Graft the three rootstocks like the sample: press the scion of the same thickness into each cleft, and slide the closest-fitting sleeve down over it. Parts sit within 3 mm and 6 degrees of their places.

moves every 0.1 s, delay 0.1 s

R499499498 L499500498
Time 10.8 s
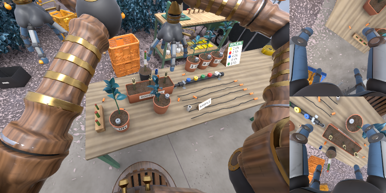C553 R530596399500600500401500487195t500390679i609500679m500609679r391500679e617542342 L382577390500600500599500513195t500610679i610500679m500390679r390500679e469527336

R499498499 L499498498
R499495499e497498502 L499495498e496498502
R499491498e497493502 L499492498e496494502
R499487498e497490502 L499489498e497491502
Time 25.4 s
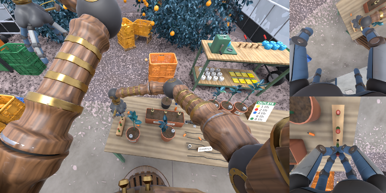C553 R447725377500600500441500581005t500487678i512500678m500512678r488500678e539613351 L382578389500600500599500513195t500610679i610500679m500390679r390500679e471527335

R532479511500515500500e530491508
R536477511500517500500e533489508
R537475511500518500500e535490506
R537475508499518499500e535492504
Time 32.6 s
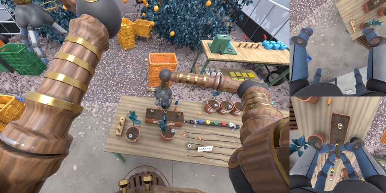C553 R529689383503600500566498575032t500474678i525500678m500525678r475500678e619600337 L382577389500600500599500513195t500610679i610500679m500390679r390500679e469527336

R448511502500483499500e452506525
R447511502500483499500e450505523
R447511502501483500500e449504520
R448511501501483500500m500501500e448504517
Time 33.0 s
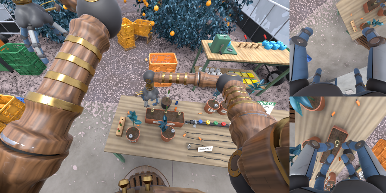C553 R506694384505600500544498590043t500469678i532500679m500531678r469500678e598601348 L382577389500600500599500513195t500610679i610500679m500390679r390500679e470527335

R448512500500483499500e447504514
R448512498500483499500e446504511
R448512495500483500500e447505507
R450513489500482500500e449505504
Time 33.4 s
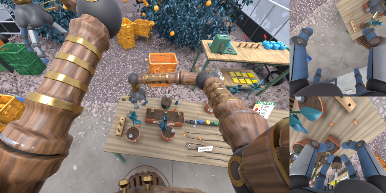C553 R483699385507600501519498598043t500469678i532500679m500532678r469500678e575603355 L382577389500600500599500513195t500610679i610500679m500390679r390500679e470527335

R453513482500482500500e452506501
R459513475500482500500e458506499
R464514469500483500500
R469516463499483499500
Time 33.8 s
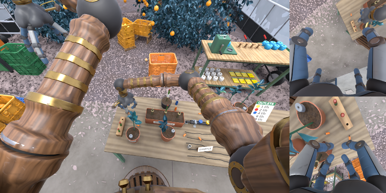C553 R460706376508600502488499599043t500469678i532500679m500532678r469500678e551606355 L382578389500600500599500513195t500610679i610500679m500390679r390500679e470527335

R472517460499482499500
R474518460499482499500e470509492
R475519461499482499500e469509491
R476521463499483500500e470510490
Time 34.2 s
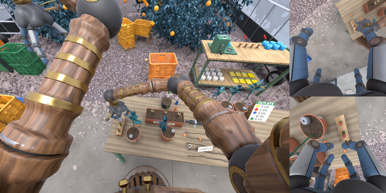C553 R449714362509600502464502593043t500469678i532500679m500532678r469500678e540609353 L382577389500600500599500513195t500610679i610500679m500390679r390500679e470527335

R479523467499483500500
R486522477499486499500
R493519485499490500500
R498511493
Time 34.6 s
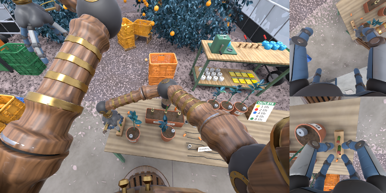C553 R439725348511599503441504580043t500469678i532500679m500532678r469500678e527614348 L382577389500600500599500513195t500610679i610500679m500390679r390500679e471527335

R501503498500499500500
hold
hold
hold
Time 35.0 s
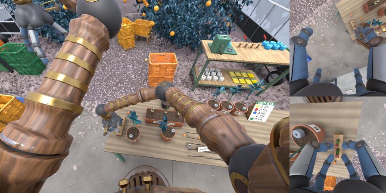C553 R438727347511599503439505579043t500469678i532500679m500532678r469500678e526615347 L382577389500600500599500513195t500610679i610500679m500390679r390500679e470527335

hold
hold
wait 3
R503499499
R504499499
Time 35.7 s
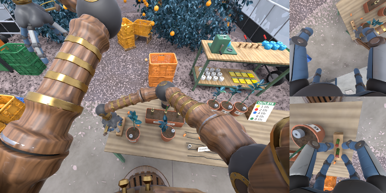C553 R439727347511599503439504579043t500469678i532500679m500532678r469500678e527615347 L382577389500600500599500513195t500610679i610500679m500390679r390500679e470527335

hold
hold
hold
R503511499
R505523500500500501500e498510494
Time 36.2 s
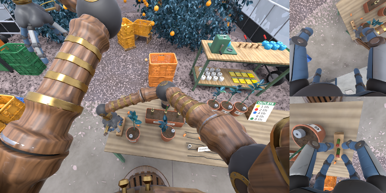C553 R439727347510599503439504579043t500469678i532500679m500532678r469500678e527616347 L382577389500600500599500513195t500610679i610500679m500390679r390500679e470527335

R505527499
R503525499
R502521499
R502515499
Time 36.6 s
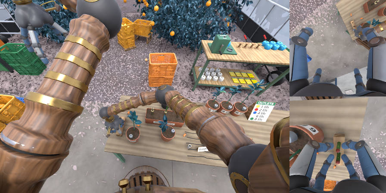C553 R440738347510599502439504579043t500469678i532500679m500532678r469500678e526620344 L382578389500600500599500513195t500610679i610500679m500390679r390500679e470527335

R501507499
hold
hold
R502499499t500502500i497500500m500498500r502500500
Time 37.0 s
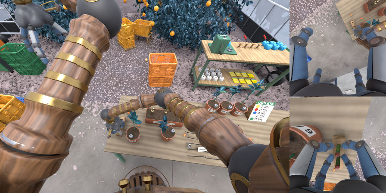C553 R441742347510599503439504579043t500469678i532500679m500532678r469500678e526623342 L382578389500600500599500513195t500610679i610500679m500390679r390500679e470527335

Rt500504500i495500500m500496500r504500500
hold
Rt500504500i495500500m500496500r504500500
Rt500504500i495500500m500496500r504500500
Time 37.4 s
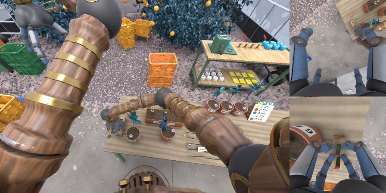C553 R441742347510599503439504579036t500473678i527500679m500528679r472500679e526623342 L382578389500600500599500513195t500610679i610500679m500390679r390500679e470527335

Rt500504500i495500500m500496500r504500500
Rt500504500i495500500m500495500r504500500
Rt500504500i495500500m500495500r505500500
Rt500504500i494500499m500495500r505500500
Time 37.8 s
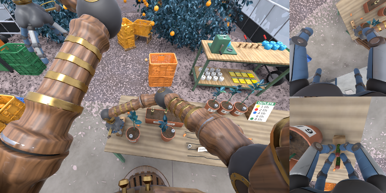C553 R441742347510599503439504579025t500478678i521500679m500523679r477500679e526623342 L382578389500600500599500513195t500610679i610500679m500390679r390500679e470527335

Rt500504500i494500499m500495500r505500500
Rt500504500i495500500m500495500r505500500
Rt500504500i496500500m500495500r505500500
Rt500504500i495500500m500495500r505500500
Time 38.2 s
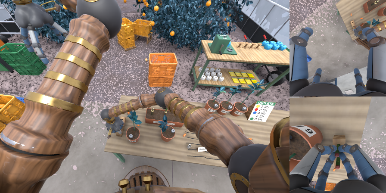C553 R441742347510599503439504579015t500483679i516500679m500518679r482500679e526623342 L382578389500600500599500513195t500610679i610500679m500390679r390500679e470527335

Rt500504501i500501500m500494500r501500500
Rt500503498i493500496m500494496r507500496
Rt500511493i482500489m500483489r519500489
Rt500518487i472500481m500473481r529500481
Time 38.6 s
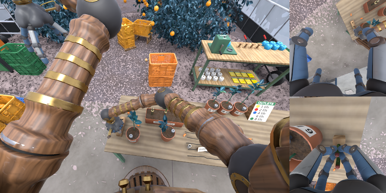C553 R441742347510599503439504579011t500485679i514500679m500515679r484500679e526623343 L382578389500600500599500513195t500610679i610500679m500390679r390500679e470527335

Rt500520487i470500479m500471480r530500479
R501497499t500519488i471500480
R501491499t500518488
R501483499e501490506
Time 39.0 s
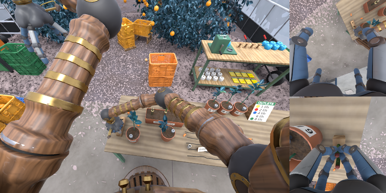C553 R441741347510599503439504579008t500486678i513500678m500514678r485500679e527622343 L382578389500600500599500513195t500610679i610500679m500390679r390500679e470527335

R501476499e503486509
R501472500e504486509
R502473499e504488508
R501477499
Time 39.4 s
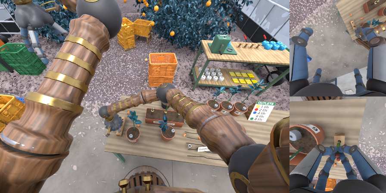C553 R441731347509600503439503579008t500486678i513500678m500514678r485500678e528618346 L382578389500600500599500513195t500610679i610500679m500390679r390500679e470527335

R501487498
hold
hold
hold
R504488506500497500500
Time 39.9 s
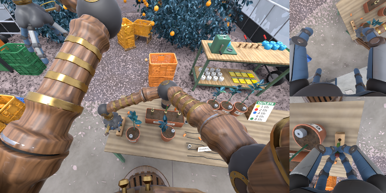C553 R441727347510599503439504579008t500486678i513500678m500514678r485500678e529615348 L382578389500600500599500513195t500610679i610500679m500390679r390500679e470527335

R507475513500494500500
R510466520499491501500e515478514
R512462524499490501500e517474515
R514462531499489500500e517475513
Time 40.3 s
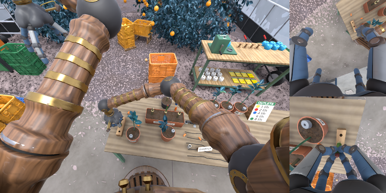C553 R443718352509600503432504573008t500486678i513500678m500514678r485500678e534609352 L382578389500600500599500513195t500610679i610500679m500390679r390500679e470527335

R514465535499489500500e516476511
R516467535500489501500
R521467532500488501500
R529467527500488500500
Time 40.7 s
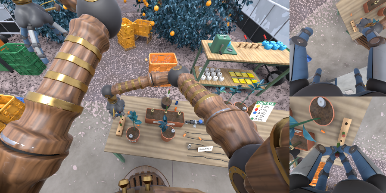C553 R449702367507600504420503561008t500486678i513500678m500514678r485500678e543597357 L382577389500600500599500513195t500610679i610500679m500390679r390500679e470527335

R535469521500488500500e534479507
R541473516500489500500e540479505
R546479511500489500500e544483502
R549487507500488500500e546487499
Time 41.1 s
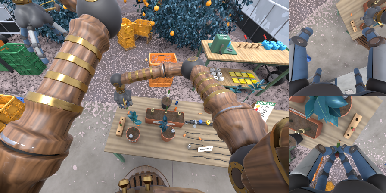C553 R466687379505600505410502543008t500486678i513500678m500514678r485500678e565586361 L382578389500600500599500513195t500610679i610500679m500390679r390500679e470527335

R551494504499488500500e546490496
R552498500499489500500e549495492
R551500496500489500500e547494490
R551501493500488500500e546492488
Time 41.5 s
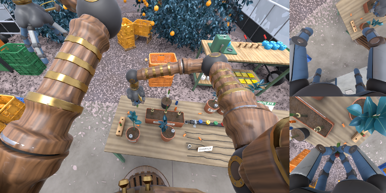C553 R486685380503600506404501528008t500486678i513500678m500514678r485500678e581583359 L382577389500600500599500513195t500610679i610500679m500390679r390500679e470527335

R551500492500488500500e546493485
R551501491500488500500e544493483
R550501491500488500500e543492481
R551501490500488500500e541491479
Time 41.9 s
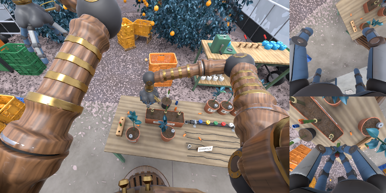C553 R509686378501600507400500509008t500486678i513500678m500514678r485500678e603579352 L382577389500600500599500513195t500610679i610500679m500390679r390500679e470527335

R550501489500487500500e541487477
R550500490501487500500
R550499491501487500500
R550497493500487500500
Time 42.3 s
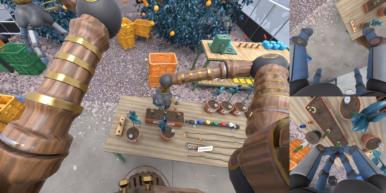C553 R531686374499600508401500489008t500486678i513500678m500514678r485500678e623573340 L382577389500600500599500513195t500610679i610500679m500390679r390500679e469527335

R550496496500487499500e532482472
R550496501501487499500e527480473 Le497503502
R549497505501487500500m499471480e525481473
R547500508501486500500e520486476
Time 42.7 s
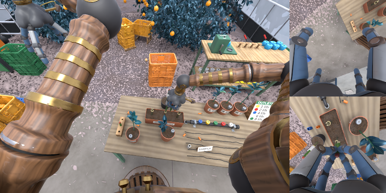C553 R554685373497600509405500468008t500486678i513500678m500514678r485500678e638565327 L382577389500600500599500513195t500610679i610500679m500390679r390500679e469527336

R544503508501486500500e516493479
R532509506501489500500e510500487
R519513503501492499500
R508509501501495499500
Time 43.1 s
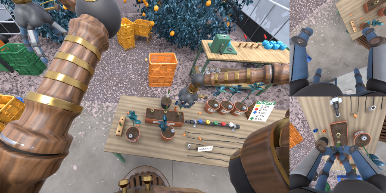C553 R574688377495599509414500449008t500486678i513500678m500514678r485500678e647561316 L382577389500600500599500513195t500610679i610500679m500390679r390500679e468527336

hold
hold
hold
R499499498
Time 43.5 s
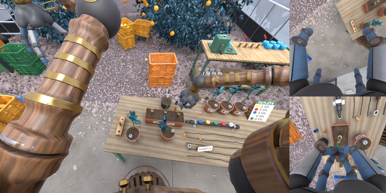C553 R575690377495599510416501446008t500486678i513500678m500514678r485500678e647562316 L382577389500600500599500513195t500610679i610500679m500390679r390500679e469527335

hold
hold
hold
hold
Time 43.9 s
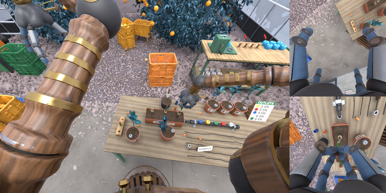C553 R575690377495599510416501446008t500486678i513500678m500514678r485500678e647562316 L382577389500600500599500513195t500610679i610500679m500390679r390500679e469527336

hold
hold
R498499498
R497498498
R497498498
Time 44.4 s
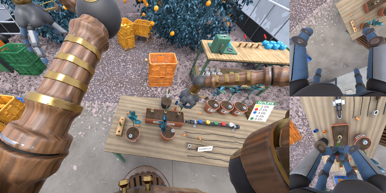C553 R575690377495599510416501447008t500486678i513500678m500514678r485500678e647562316 L382577389500600500599500513195t500610679i610500679m500390679r390500679e469527335

R498499499
hold
hold
R499505498500502500500
R499512498500504501500
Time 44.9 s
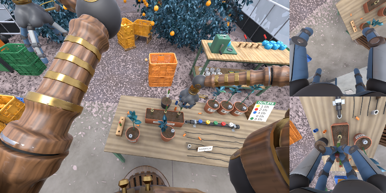C553 R574690377495599510416501447008t500486678i513500678m500514678r485500678e647562316 L382577389500600500599500513195t500610679i610500679m500390679r390500679e469527335

R500515498
R500514498
R499514498
R499514499
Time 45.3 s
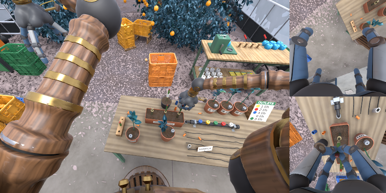C553 R574697377494599510414500449008t500486678i513500678m500514678r485500678e647569317 L382577389500600500599500513195t500610679i610500679m500390679r390500679e469527335

R499512499
R499510498
R499510498i472500481r529499480e495507506
R499514497
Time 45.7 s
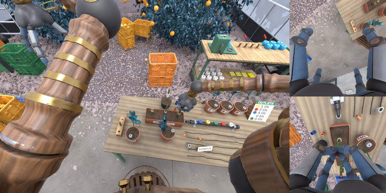C553 R574701377494599510414500449008t500486678i513500678m500514678r485500678e646571317 L382577389500600500599500513195t500610679i610500679m500390679r390500679e469527336

R499513499
hold
hold
hold
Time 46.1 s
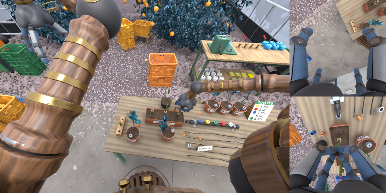C552 R575702378494599511414500449008t500486677i512499677m500514678r485499678e646572319 L382577390500600500599500513195t500610679i610500679m500390679r390500679e469528337

R499506499
R499501499
R499498499
R499496499
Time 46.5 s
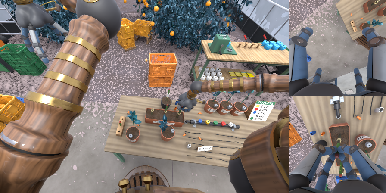C553 R575701378494599510414500449008t500486677i512499678m500514678r485499678e646571318 L382577390500600500599500513195t500610679i610500679m500390679r390500679e469527336

hold
R499496499i471501480m500472480r530501480
hold
hold
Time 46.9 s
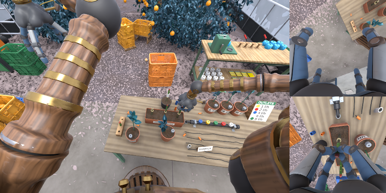C553 R574701377494599510414500449008t500486677i513499678m500514678r484500678e646571317 L382577389500600500599500513195t500610679i610500679m500390679r390500679e469527335

R499497499t500514492i478500486m500478486r523500486
Rt500505498i492500496m500492496r508500496
R499488499t500499500i501500500m500501500r499500500
R498478499500501500500
R495469499500502500500t500498499i501500499m500501499r499500499
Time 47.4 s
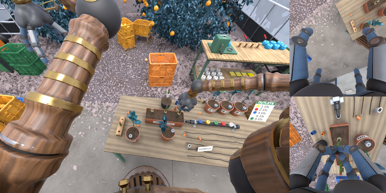C553 R574698377494599510414500450012t500484678i515499679m500516679r483500679e646570317 L382577389500600500599500513195t500610679i610500679m500390679r390500679e468527335

R489468499500504500500t500498499i501500499m500501499r498500499e496481505
R475476499499509500500t500494500i507500500m500507500r494500500
R460486500498513500500t500488501i513501501m500512501r489500501
R449493500498514501500t500487501i515501501m500514501r487500501
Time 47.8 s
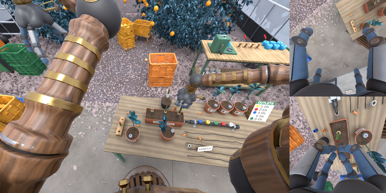C553 R564686378495599509408499462025t500477678i521499678m500522678r478500678e643563322 L382577390500600500599500513195t500610679i610500679m500390679r390500679e468527336

R446496502498514501500t500491501e471514533
R445498501498514500500e466515535
R446499500499514500500e463515534
R445499500499514501500e463516531
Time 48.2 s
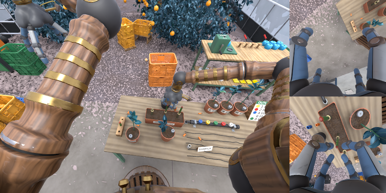C553 R541686378496600508401498483043t500469679i531500679m500531679r468500679e629570335 L382578389500600500599500513195t500610679i610500679m500390679r390500679e469527335

R445498501499513501500e462516529
R445498502499513501500e458517528
R446498502499513500500e457515526
R446499502499513500500e455515524
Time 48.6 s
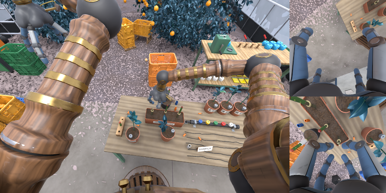C553 R517685379497600506400497504043t500469679i532500679m500532679r468500679e611576348 L382577389500600500599500513195t500610679i610500679m500390679r390500679e469527335

R445499502499513501500e452514522
R445499502499513501500e452514519
R446498501499513500500e450513517
R446499500500513500500e450513514
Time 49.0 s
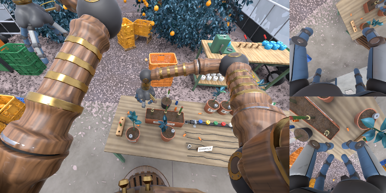C553 R496685381498600504403497522043t500469679i532500679m500532679r468500679e596580354 L382578389500600500599500513195t500610679i610500679m500390679r390500679e470527335

R446500500500513500500e450513511
R446502499500513501500e448511509
R447507495499513501500e448512506
R450513491499513501500
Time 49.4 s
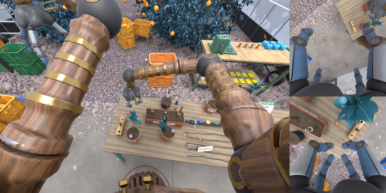C553 R469686380499600503410498544043t500469679i532500679m500532679r468500679e568586361 L382577389500600500599500513195t500610679i610500679m500390679r390500679e470527335

R455522487500513500500
R463531483500513500500
R470537480500512501500e466527492
R476541478500512501500e471527490
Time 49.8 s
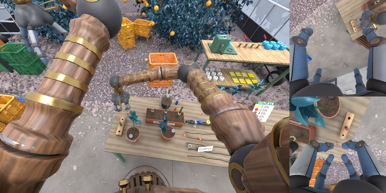C553 R451700374500600501421499561043t500469679i532500679m500532679r468500679e550596358 L382577389500600500599500513195t500610679i610500679m500390679r390500679e470527335

R481543476500512501500e475529488
R485544476500512501500e478530487
R488542479500511500500
R492535485500509500500
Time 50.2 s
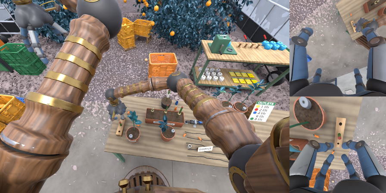C553 R443719364501600500434500575043t500469679i532500679m500532679r468500679e539609353 L382577389500600500599500513195t500610679i610500679m500390679r390500679e470527335

R496525490500506501500
R500513495501503501500
hold
R501499499
